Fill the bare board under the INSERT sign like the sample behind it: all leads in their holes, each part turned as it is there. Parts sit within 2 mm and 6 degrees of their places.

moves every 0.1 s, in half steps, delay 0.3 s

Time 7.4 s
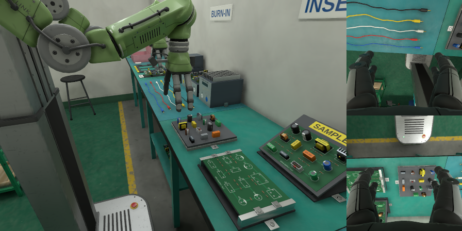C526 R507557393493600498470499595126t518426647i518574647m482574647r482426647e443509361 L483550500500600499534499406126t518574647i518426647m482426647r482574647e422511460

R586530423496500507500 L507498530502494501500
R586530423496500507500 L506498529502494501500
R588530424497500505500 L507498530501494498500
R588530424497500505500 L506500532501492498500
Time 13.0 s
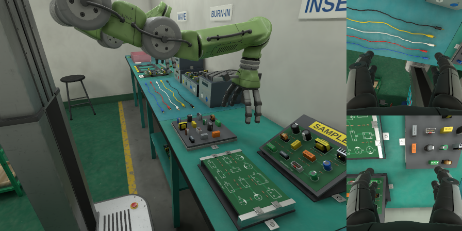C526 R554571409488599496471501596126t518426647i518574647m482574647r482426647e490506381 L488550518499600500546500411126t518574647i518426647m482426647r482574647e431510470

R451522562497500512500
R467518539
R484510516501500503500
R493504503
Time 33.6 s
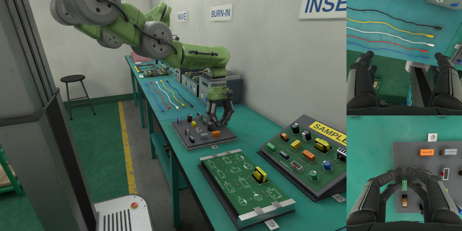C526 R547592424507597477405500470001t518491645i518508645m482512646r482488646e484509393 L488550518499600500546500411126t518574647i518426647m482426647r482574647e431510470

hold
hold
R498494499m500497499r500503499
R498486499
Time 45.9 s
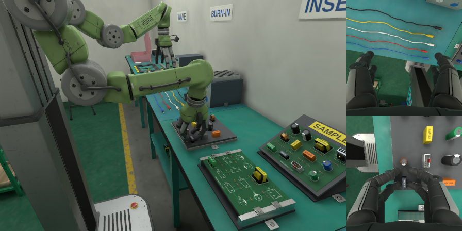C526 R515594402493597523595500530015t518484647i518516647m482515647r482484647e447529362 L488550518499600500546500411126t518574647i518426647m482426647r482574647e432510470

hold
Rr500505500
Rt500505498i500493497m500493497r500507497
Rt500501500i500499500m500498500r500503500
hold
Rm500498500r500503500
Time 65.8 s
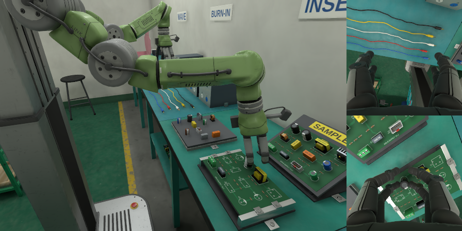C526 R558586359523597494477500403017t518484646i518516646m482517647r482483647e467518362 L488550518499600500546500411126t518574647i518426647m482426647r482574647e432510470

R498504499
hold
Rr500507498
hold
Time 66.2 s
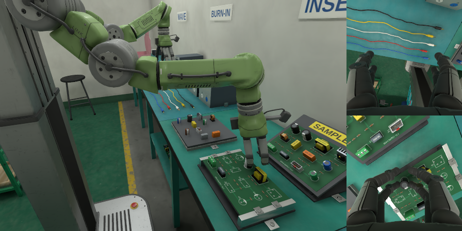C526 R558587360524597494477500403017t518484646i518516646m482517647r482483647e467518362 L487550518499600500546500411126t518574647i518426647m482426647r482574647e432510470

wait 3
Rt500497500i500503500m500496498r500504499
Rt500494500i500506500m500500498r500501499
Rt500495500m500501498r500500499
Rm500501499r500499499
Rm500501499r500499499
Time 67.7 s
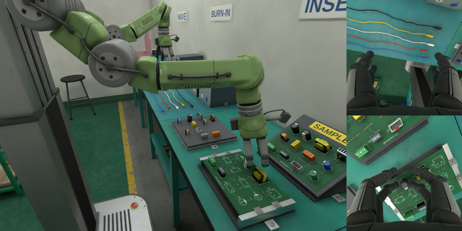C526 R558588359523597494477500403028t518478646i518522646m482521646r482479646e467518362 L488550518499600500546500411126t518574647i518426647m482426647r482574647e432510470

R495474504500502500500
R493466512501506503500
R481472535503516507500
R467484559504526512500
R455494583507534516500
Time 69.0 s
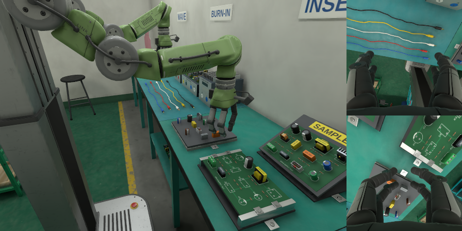C526 R538582397499600500429500430028t518478646i518522646m482522647r482479646e465517370 L488550518499600500546500411126t518574647i518426647m482426647r482574647e432510470

R446506594520542510500
R455512578516534508500
R468516558514524504500
R482512529511514502500
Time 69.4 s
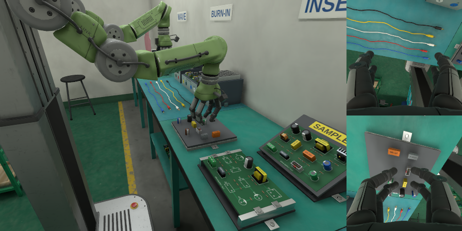C526 R525583419493599514410500455028t518478646i518522646m482522647r482479646e462519372 L487550518499600500546500411126t518574647i518426647m482426647r482574647e432510470

R494508510
R500504500502502501500
hold
hold
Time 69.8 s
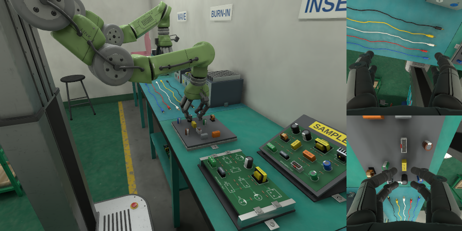C526 R519585430493597523405500470028t518478646i518522646m482522647r482479646e460521372 L487550518499600500546500411126t518574647i518426647m482426647r482574647e432510470

R498498499
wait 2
Rt500502500i500498500m500497500r500502500
Rt500505500i500495500m500495500r500504500
Rr500504500
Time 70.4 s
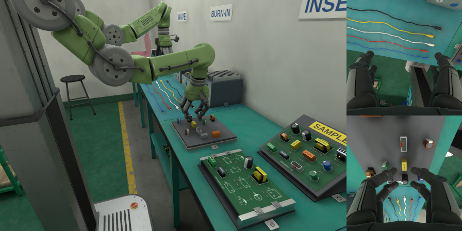C526 R519586430493597523404500471028t518478646i518522646m482522647r482479646e460521372 L487550518500600500546500411126t518574647i518426647m482426647r482574647e432510470

Rt500503499i500495499m500495498r500505499
R497500498t500510497i500486495m500485495r500515495
Rt500502499i500497499m500496499r500503499
Rt500505499i500492498m500492498r500507498
R498500499t500495502i500507503m500508503r500493503
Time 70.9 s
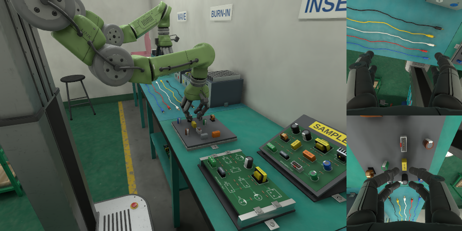C526 R519586430493597523404500471017t518483646i518516646m482516646r482484646e460521372 L488550518499600500546500411126t518574647i518426647m482426647r482574647e432510470

hold
R499502497
R499506497
R498514499
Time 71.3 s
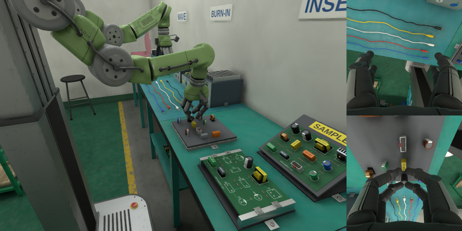C526 R519586430493597523404500471011t518486646i518512645m482512645r482488645e460521372 L487550518499600500546500411126t518574647i518426647m482426647r482574647e432510470

R497520498r500499500
R497522498
R499520497
R498514499
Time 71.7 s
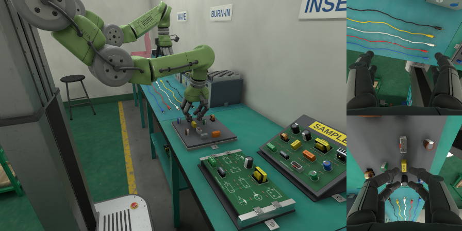C526 R519588430493597523404500470018t518483646i518517647m482517647r482484647e460521372 L487550518499600500546500411126t518574647i518426647m482426647r482574647e432510470

R498508499
hold
hold
hold
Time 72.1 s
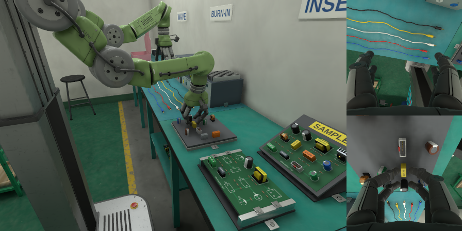C526 R519592430493597523404500471018t518483647i518517647m482517647r482483647e460522372 L488550518499600500546500411126t518574647i518426647m482426647r482574647e432510470

Rt500505500i500495500m500495500r500505500
hold
Rt500501499i500498499m500498499r500502499
Rt500507497i500490496m500489496r500510496
Rt500511495i500484493m500484493r500516493
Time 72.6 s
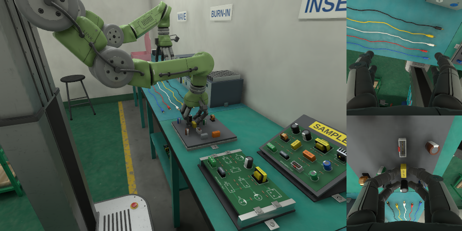C526 R519593430493597523404500471011t518487647i518514647m482514647r482486647e460522372 L487550518499600500546500411126t518574647i518426647m482426647r482574647e432510470

Rt500516493i500477489m500478489r500522489
Rt500518492i500475487m500480489r500520489
Rt500516493i500477489m500483491r500517491
Rt500514493i500479490m500485492r500515492
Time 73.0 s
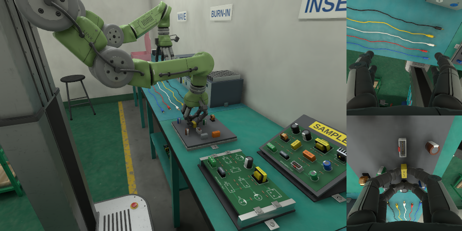C526 R519593430493597523404500471007t518488645i518511645m482505644r482494643e460522372 L487550518499600500546500411126t518574647i518426647m482426647r482574647e432510470

R499496497t500512495i500481492m500487494r500513494
R499492497t500511495i500483492m500489495r500511495
R498478499i500484493m500490495
R498460499t500510496i500485494m500491496r500509496
R500452493500496500500t500509496i500486494m500492496r500508496e499484497
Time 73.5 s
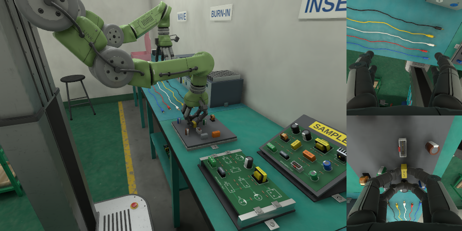C526 R519592430493597523404500470007t518489646i518511646m482505644r482494644e460522372 L487550518499600500546500411126t518574647i518426647m482426647r482574647e432510470

R503452483500490500500i500487494
R509460461500476500500t500508497i500487495m500493497r500507497
R520476432500460500500i500488495m500494497
R526488411500446500500r500506497
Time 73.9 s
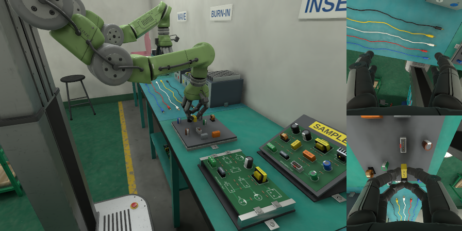C526 R519584429493597523405500469007t518488646i518511646m482506644r482494644e459520372 L487550518499600500546500411126t518574647i518426647m482426647r482574647e432510470

R529494398499438502500t500508497i500489496r500506498
R532496393499434502500t500507497i500490496m500495498r500505498
R532496393500432500500
R530496392498432499500m500496498r500504498
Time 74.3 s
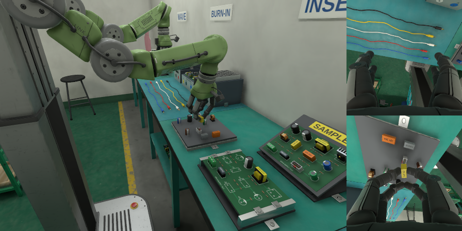C526 R525579410484597519424500435008t518488646i518511646m482506644r482494644e463517369 L487550518500600500546500411126t518574647i518426647m482426647r482574647e432510470

R530496392498432499500t500506497i500491496
R531496390498432499500
R530496392498432499500
R531496395498434499500t500508496i500489495m500494497r500506497
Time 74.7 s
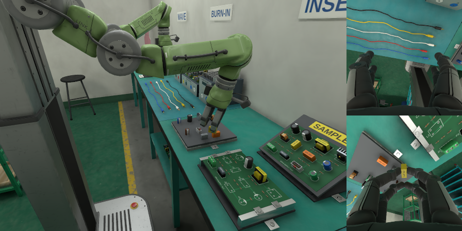C526 R532578387477597510464501407008t518488646i518512646m482506644r482494644e470512367 L488550518500600500546500411126t518574647i518426647m482426647r482574647e431510470

R529500398498438499500t500510496i500487494m500491496r500508496
R523508416498448499500t500511496i500486494m500490496r500510496
R514522443498464499500t500511495i500484493m500489495r500511495
R507532469498478499500t500511495
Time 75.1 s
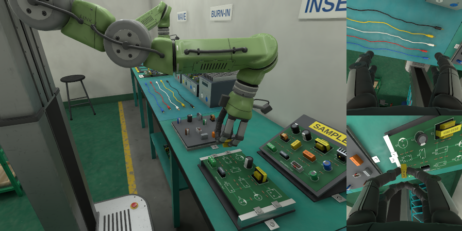C526 R539578364476597498512501401007t518488646i518511646m482506644r482494644e477507363 L488550518500600500546500411126t518574647i518426647m482426647r482574647e431510470

R503536488t500510496i500486494m500491496r500509496
R499530497498498499500t500509496m500492496r500508496
R497518501i500487495r500507497
R499508502i500488495m500493497
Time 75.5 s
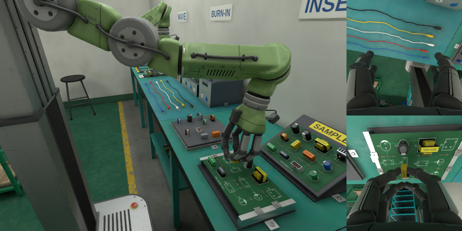C526 R541584356476597494530501405007t518489646i518511646m482506644r482494644e480507361 L488550518500600500546500411126t518574647i518426647m482426647r482574647e431510470

Rt500508496
Ri500488495m500494497r500506497
Rt500508497
R498498499
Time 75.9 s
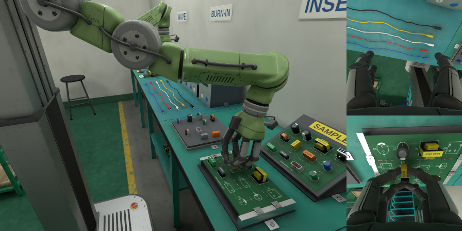C526 R541587356477597493530500405007t518488646i518511646m482506644r482494644e481508361 L488550518499600500546500411126t518574647i518426647m482426647r482574647e431510470

Rt500510496i500486494m500492496r500508496
hold
Rt500509496i500487495
Ri500488495m500493497r500507497
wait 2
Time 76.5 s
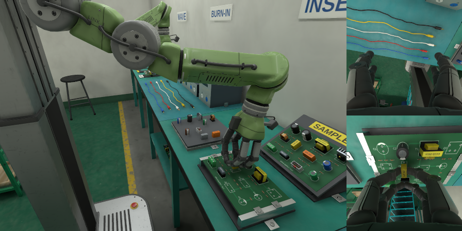C526 R541587356477597493530500404007t518488646i518511646m482506644r482494644e481508361 L488550518499600500546500411126t518574647i518426647m482426647r482574647e431510470

Rm500494497r500506497
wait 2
R498500499
R497502498500502500500
R497504498
R498504499
R498506499
R497506501
R497506501
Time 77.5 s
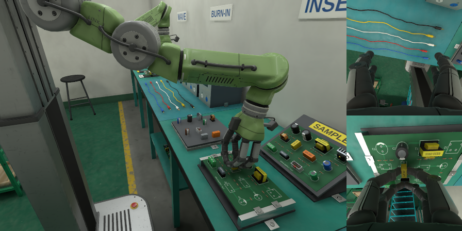C526 R541588356476597493529500404007t518488646i518512646m482506644r482494644e481509361 L488550518499600500546500411126t518574647i518426647m482426647r482574647e431510470

R498506499
R498504499
hold
hold
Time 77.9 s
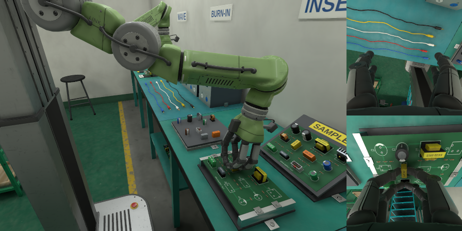C526 R541589356476597493529500404007t518488646i518512646m482506644r482494644e481509361 L488550518499600500546500411126t518574647i518426647m482426647r482574647e431510470

hold
hold
Rt500504499i500494498m500496499r500504499
Rt500501500i500499500m500499500r500501500
Rt500499500i500501500m500501500r500499500
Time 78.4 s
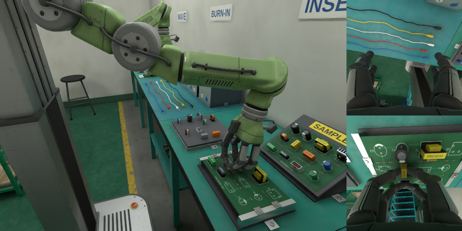C526 R541590356476597493529500404007t518488646i518512646m482506644r482494644e481509361 L488550518499600500546500411126t518574647i518426647m482426647r482574647e431510470

Rt500499500i500502500m500502500r500498500
Rt500498500i500502500m500502500r500498500
Rt500498500i500502500m500502500r500498500
hold
Rt500499500i500502500m500505501r500495501
Rt500499500m500506501r500494501
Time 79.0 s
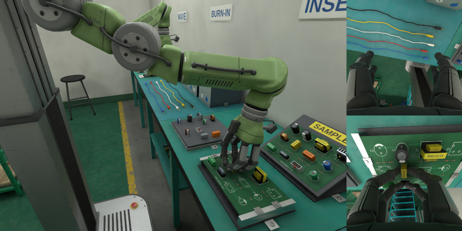C526 R541590356476597493529500404014t518485646i518515646m482509644r482491644e481509361 L488550518499600500546500411126t518574647i518426647m482426647r482574647e431510470

Rt500499500m500506501r500494501
Rt500499500i500501500m500504501r500496501
Rr500498501
hold
Rm500501501
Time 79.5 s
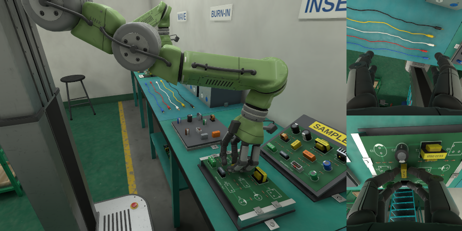C526 R541590356476597493529500404017t518484646i518516646m482515646r482485645e481509361 L488550518499600500546500411126t518574647i518426647m482426647r482574647e431510470

hold
R498496499
R498490499
R497476501
R496460502
R497458517500510496500
